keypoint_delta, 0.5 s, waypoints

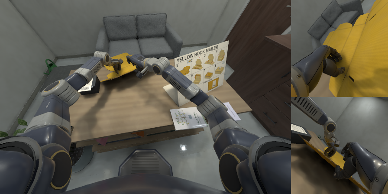R -88 403 524, -40 83 38, -61 -55 57, 28, tips 15 17 106, 16 78 107, 6 44 75, -10 40 66, -22 39 60. L -227 533 651, 1 100 7, -14 7 -99, 27, tips 15 -26 124, 21 -68 126, 4 -68 125, -12 -69 122, -28 -70 109. Base. Head 0 54. Camera 552, 0 81 58, 100 0 0

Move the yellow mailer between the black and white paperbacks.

R500578481566520438549550454t500498500m500500500r500500500l500500500 L501517499498500496499499505t504501502i500500500m500500500l500500500 B500500500
